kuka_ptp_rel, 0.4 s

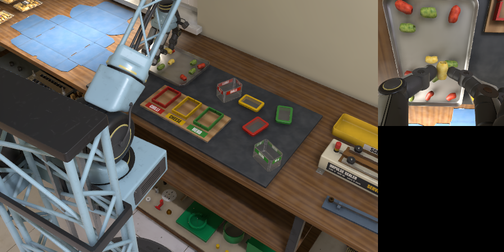R joints 1 53 35 87 -37 51 -126, 767 270 118, 1 0 -100, -99 14 -1, 16, tips 0 -19 176, 30 116 163, 0 20 178, -30 118 163. Torso joints 488. Base. Camera -445 -563 1119, 61 37 -70, 52 -86 0

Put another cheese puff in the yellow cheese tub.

PTP_REL {A1 -7.18, A2 -3.06, A3 -1.78, A4 4.92, A5 2.56, A6 -2.79, A7 15.93}
GRIP(1.4)
